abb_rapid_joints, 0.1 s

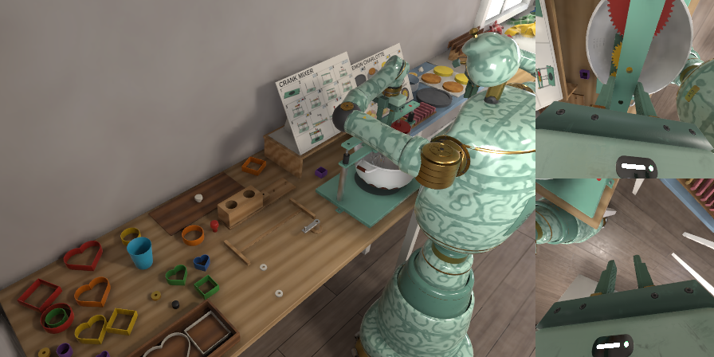R joints 109 103 -84 135 -126 133 -60, 256 -420 1118, -1 2 -100, 71 -71 -2, 31. L joints 94 3 -78 93 -136 128 -46, 395 -52 1100, 0 2 -100, -100 1 0, 34. Torso joints 371. Base. Camera -273 1162 1943, 56 -52 -65, -68 -73 0
T_ROB_R: MoveAbsJ [108.9,103.3,-84.1,135.5,-126.4,133.1,-60.0], vmax, fine, tool0;
T_ROB_R: g_MoveTo 30.8;
T_ROB_L: MoveAbsJ [94.3,2.5,-78.5,92.9,-136.4,128.3,-46.4], vmax, fine, tool0;
T_ROB_L: g_MoveTo 33.6;
Set_torso [371.4];
Set_base [0.0,0.0,0.0];

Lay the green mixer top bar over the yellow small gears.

T_ROB_L: MoveAbsJ [93.1,2.6,-79.1,93.1,-136.9,127.3,-45.8], vmax, fine, tool0;
T_ROB_L: g_MoveTo 0.3;
Set_base [0.0,-0.1,0.0];
